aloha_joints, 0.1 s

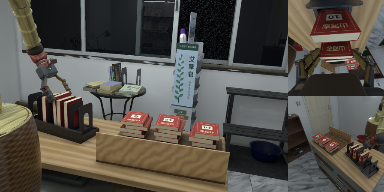R joints -16 39 26 75 -34 63 -34, 630 27 190, -14 -56 -81, 96 -29 4, 112. Torso joints 404. Base. Camera -595 -602 588, 95 15 -27, 17 -98 5
[-0.277, 0.683, 0.458, 1.314, -0.599, 1.101, -0.590, 0.85, 0.404, 0.000, 0.000, 0.000]

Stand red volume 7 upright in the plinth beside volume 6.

[-0.278, 0.698, 0.464, 1.308, -0.603, 1.089, -0.581, 0.78, 0.404, 0.000, 0.000, 0.000]
